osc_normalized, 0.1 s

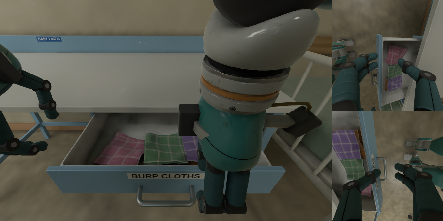R 320 -60 851, 9 -2 -100, -100 0 -9, 30, tips 0 -24 145, 12 23 146, -12 23 146. L 385 210 894, 30 0 -95, 95 0 30, 44, tips 0 31 146, 12 -30 147, -12 -30 146. Base. Head 0 34. Camera 192 1 1058, 83 0 -56, 0 -100 0

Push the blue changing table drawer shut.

[0.000, 0.000, 0.000, 0.000, 0.000, 0.000, 0.52, 0.000, 0.000, 0.000, 0.000, 0.000, 0.000, 0.000, 0.000, 0.000, 0.000, 0.000, 0.000, 0.000, 0.000, 0.000, 0.31, 0.000, 0.000, 0.000, 0.000, 0.000, 0.000, 0.000, 0.000, 0.000, 0.007, -0.005, -0.001, 0.000, 0.000]
